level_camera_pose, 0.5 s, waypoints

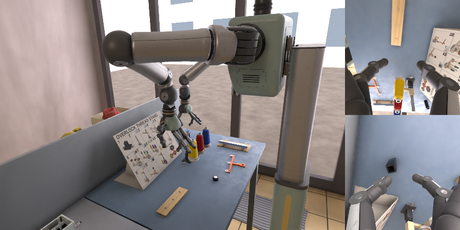R 65 577 1459, 1 100 -1, 100 -1 -4, 38, tips 0 -29 144, 23 102 130, 0 26 146, -23 99 132. L -28 454 888, 0 100 -1, -86 0 52, 54, tips 0 37 145, 23 -102 129, 0 -35 147, -23 -103 129. Base. Camera 701, -2 33 94, 100 5 0
R516644615501600499600499496038t500500500i500500500m500500500r500500500 L493614472500600499414500552054t500500500i500500500m500500500r500500500 B500500500

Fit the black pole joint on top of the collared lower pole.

R508653614500600500599500510040t500500501i500501500m500502500r500505495 Lr500499500
